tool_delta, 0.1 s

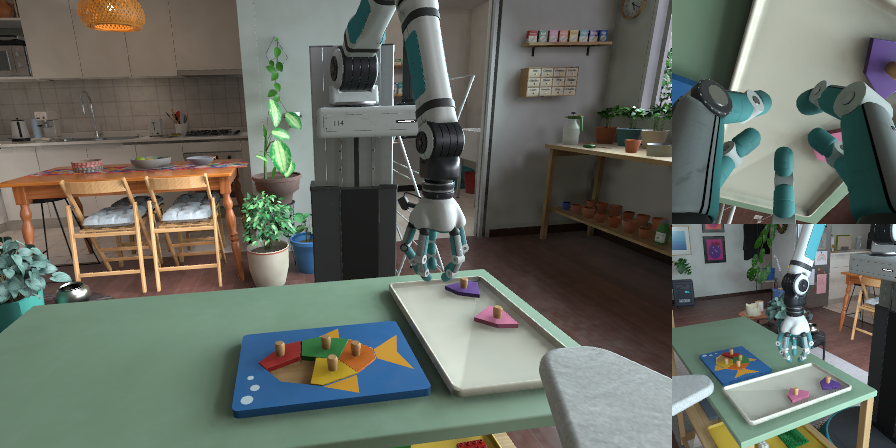R 188 320 758, 0 100 0, 92 0 -39, 44, tips 0 -30 147, 28 -9 146, 18 24 146, -18 24 147, -28 -9 147. Base. Camera 416, -1 28 96, 100 3 0

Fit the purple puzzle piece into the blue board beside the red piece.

R551521500501501514500t500500500i500500500m499500500r500500500l501500500 B500500500
